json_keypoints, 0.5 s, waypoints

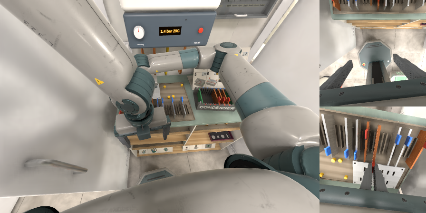R 599 -41 142, 28 -3 -96, 13 99 0, 6. L 281 -2 233, 0 0 -100, 0 -100 0, 128. Camera 128 -17 636, 59 -13 -80, -22 -97 0
{"right": {"points": [565.5, -36.7, 257.3, 597.5, -53.7, 142.1, 600.9, -28.0, 142.2]}, "left": {"points": [280.8, -2.4, 353.0, 280.6, -76.2, 233.0, 280.6, 71.8, 233.1]}}

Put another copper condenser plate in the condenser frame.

{"right": {"points": [549.1, -132.7, 316.9, 585.2, -128.0, 202.1, 577.3, -109.7, 202.1]}, "left": {"points": [280.3, -2.2, 352.7, 280.5, -76.1, 232.7, 279.7, 71.9, 232.8]}}
